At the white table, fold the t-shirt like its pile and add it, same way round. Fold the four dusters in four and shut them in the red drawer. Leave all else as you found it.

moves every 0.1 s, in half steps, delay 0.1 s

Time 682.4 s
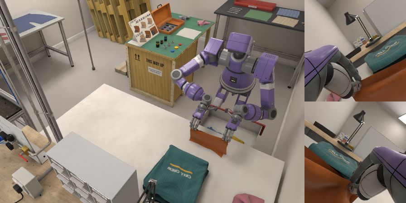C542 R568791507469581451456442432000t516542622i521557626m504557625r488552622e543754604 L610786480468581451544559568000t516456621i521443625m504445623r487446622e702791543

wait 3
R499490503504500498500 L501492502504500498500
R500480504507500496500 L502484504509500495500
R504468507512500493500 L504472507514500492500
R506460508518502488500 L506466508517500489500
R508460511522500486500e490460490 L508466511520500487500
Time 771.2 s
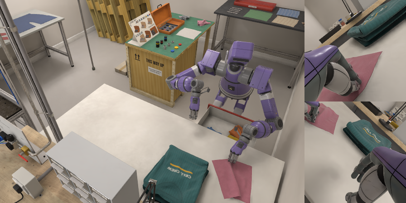C542 R571788534499600495476495403031t515524624i521570625m504570625r488571622e537775615 L619812461477594474563535569000t513455623i519449626m503450625r487453622e708800524

L513508548
L515508548503504497500
L515508546503504497500
L513508546503504497500
L513508546503504497500
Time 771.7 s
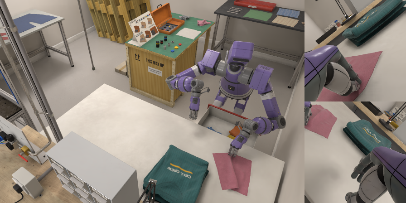C542 R571788534499600495476495403031t515524624i521570625m504570625r488571622e537775615 L622812473477595476566533568000t513455623i519449626m503450625r487453622e715800528

L514508544503504497500
L513508542
L509508533503502497500
L506506523t504487495
L504498514503500497500t504491497i501510496m501502498r500498500
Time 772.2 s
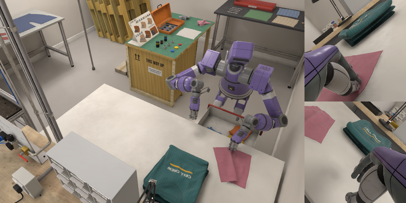C542 R571788534499600495476495403031t515524624i521570625m504570625r488571622e537775615 L626812483478595478568531567000t512455623i519449626m503450625r487453622e720801532

L502490508503498497500t503499499i501503498m500499499r500495500
L501476502503494497500t502508501i501493500m500491501r500491500
L500464500505490496500t502503501i501495501m500496501r500494500
L502462499505484496500t502507501i501491500m501493501r500492500
L506466500503480497500t501502501i500496500m500498500r500497500
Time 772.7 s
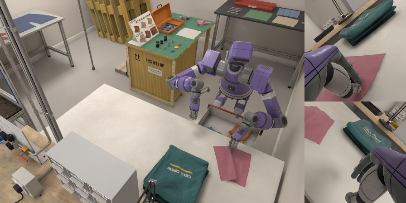C542 R571788534499600495476495403031t515524624i521570625m504570625r488571622e537775615 L626808485481596480566527570001t514461624i521446626m504445626r487446622e717800529

L518470497503478497500t500507500i500493500m500493500r500492500e483494482
L529472494503476497500t500501500i500499500m500499500r500498500e493490483
L537478492505476496500t500506500i500494500m500494500r500494500
L540482493503478497500t500501500i500499500m500499500r500499500
L536488494503484497500t500506500i500494500m500494500r500494500
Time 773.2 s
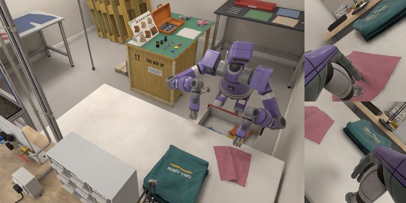C542 R571788534499600495476495403031t515524624i521570625m504570625r488571622e537775615 L632800484488597481550523583012t515467625i521440626m504439626r487439622e713799525

L528494497501488498500t500506500i500494500m500494500r500494500
hold
L504500499
hold
hold
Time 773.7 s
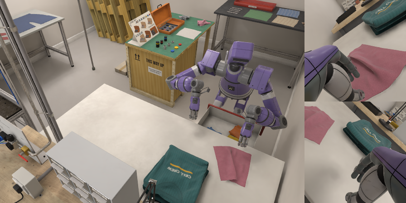C542 R571788534499600495476495403031t515524624i521570625m504570625r488571622e537775615 L638798483491598481543521588027t515474625i521432626m504432626r487431622e715798525

hold
R500490500e505500496 L500490500e495496504
R500474500e511494495 L500474500e488488508
R500458500e512482492 L499458498e484476509
R500450500499500502500e512472491 L499448498e483470505
R500446500e512466491 L500446500e485466504
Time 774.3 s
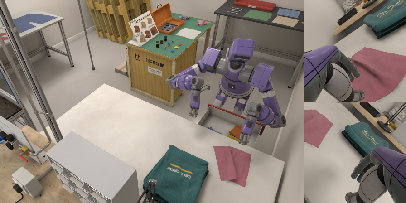C542 R571781534499600494476494403031t515524624i521570625m504570625r488571622e539773614 L638791482491598481543521588027t515474625i521432626m504432626r487431622e713795526

R500452500e511466495 L500452500e489464505
R500454500e509466495 L500456500500500500500e491464506
R500460500e510466499 L500458500e494466508
R500462500e510468499 L500460500e492466510
R500468500502500499500e513472503 L500470500e494470516
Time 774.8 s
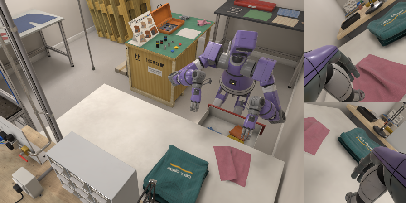C542 R571767534498600494476494403031t515524624i521570625m504570625r488571622e542762612 L638777482490598481543522588027t515474625i521432626m504432626r487431622e709784528

Re514484507 L500486500e497480519
R500498500 L501498502e497494513
Le497502505
L500500500
L499496498500500500500
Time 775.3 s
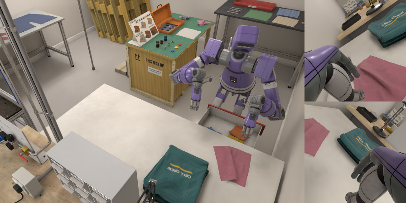C542 R571765534499600495476495403031t515524624i521570625m504570625r488571622e544761613 L638776483491598481543521588027t515474625i521432626m504432626r487431622e709782531

hold
E496507
E486523
E476539
R500500500 E475542
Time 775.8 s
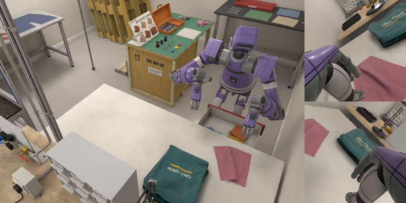C542 R571765534498600495476495403031t515524624i521570625m504570625r488571622e544761613 L638776483491598481543521588027t515474625i521432626m504432626r487431622e708782530

hold
hold
hold
hold
hold
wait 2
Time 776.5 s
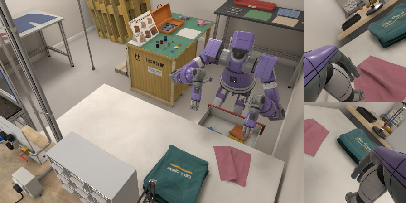C542 R571765534498600495476495403031t515524624i521570625m504570625r488571622e544761613 L638776483491598481543521588027t515474625i521432626m504432626r487431622e708782530

R507504491 L503504497
R514510480502498499500t500501500i500499500 L506508493502500499500
R521518466t500501500 L509514490504502499500
R526524458502496499500r500499500 L510518487504502499500
R531528452502494499500m500499500 L514522486506502498500
R534532448502494499500m500499500 L514526486506502498500
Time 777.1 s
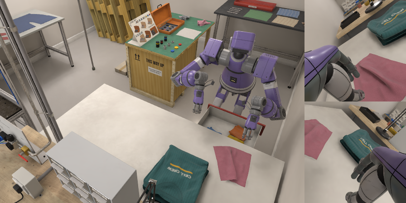C542 R575769528499600496478496403030t515525624i521569625m504570625r488570622e547762607 L640778481492598483544519588027t515474625i521432626m504432626r487431622e710782531

R535534446500494500500 L514528486506502498500
R535536446500494500500 L513526484505502496500
R534536448502496499500 L512528487505502496500
R532538451502496499500 L512528487506502498500
R532538451502494499500i500499500m500499500 L512528487506504498500
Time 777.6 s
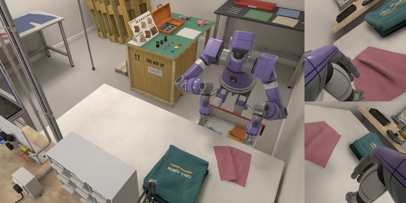C542 R585779512500600499483499401030t515525624i521569625m504569625r488570622e556766594 L644787477494599489546512588027t515474625i521432626m504432626r487431622e715782533

R533538453500494500500 L510528487
R533540453500494500500 L511530489504502499500
R531542454 L511532489506502498500
R529542454500496500500 L510532487505502496500
R530544456 L509532490505500496500
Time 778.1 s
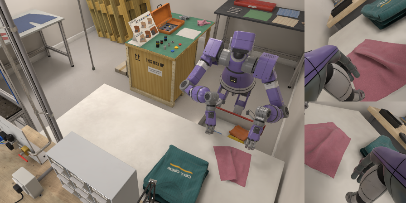C542 R592789500500600500488500401029t515525624i521568625m504568625r488570622e563768587 L646794474496600493548508587027t515474625i521432626m504432626r487431622e717782535

R530546456497496499500 L509534490506500498500
R529546459497496499500 L509534490506502498500
R528544461 L507532491505502496500
R527542464500498500500 L506530493
R519532471500498500500 L504524494504500499500
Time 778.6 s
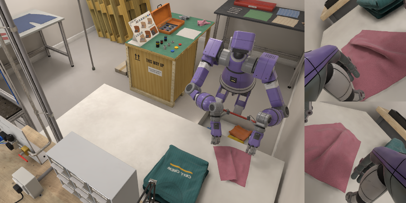C542 R600801489501600500491500400029t515525624i521568625m504568625r488570622e573769580 L649803471499600499550502587027t515474625i521432626m504432626r487431622e717782535

R514522482498498501500 L503518497
R507512491 L501508497
hold
hold
hold
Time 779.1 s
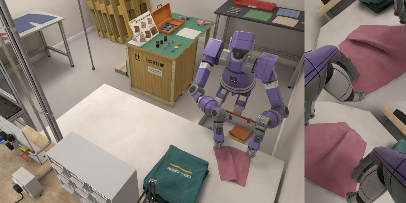C542 R604807484500600500493500400029t515525624i521568625m504568625r488570622e577769578 L650807470500600500550500587027t515474625i521432626m504432626r487431622e717782536

R498508501 L500508500
R500516500 L500516500
R499520498 L500520500
R499520498 L500520500
R499520498 L498520501
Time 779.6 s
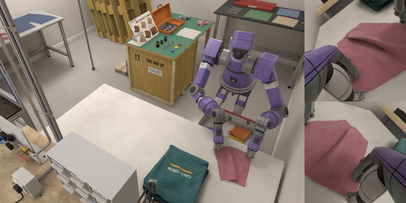C542 R603810484500600500493500400029t515525624i521568625m504568625r488570622e578770578 L650810470500600500550500587027t515474625i521432626m504432626r487431622e717783537

R500518500 L498520501
R500512500 L500512500
Li500499500
Rm500501500
Ri501501500
Rt500502500i500499500m500499500r500498500 Lt500499500i500501500m500501500r500502500
Rt500506499i500497500r500494500
Rt501512498i500494499m500497500r500494500 L499508498t500499499i500502500m500502500
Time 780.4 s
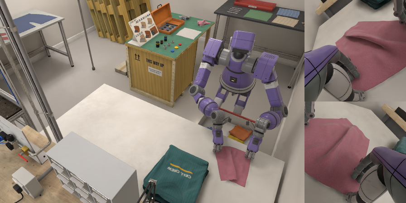C542 R603812484500600499493499400028t515525624i521568625m504568625r488569622e579771578 L649812470500600500550501587027t515474625i521432625m504432625r487431622e717784538

R499508498t501517496i500491498m500496499r500495500
Rt501512497i500492498m500496499r500497500 Lt500498499
Rt500503499i500496499r500497500 Lt500499500
R501504502t500497502i500500501m500499501r500497500
Rt499495502m500500501r500498500 Lt500501500r500503500
